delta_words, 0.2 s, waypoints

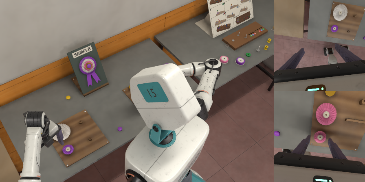R 130 1421 1017, 0 100 0, 82 0 58, 74. L -316 1213 608, 0 100 0, 61 0 79, 128. Base. Camera 2251, 3 79 62, 100 -4 0

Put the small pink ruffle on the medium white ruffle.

R left 1 down 12 away 5 tipaway 0 L right 0
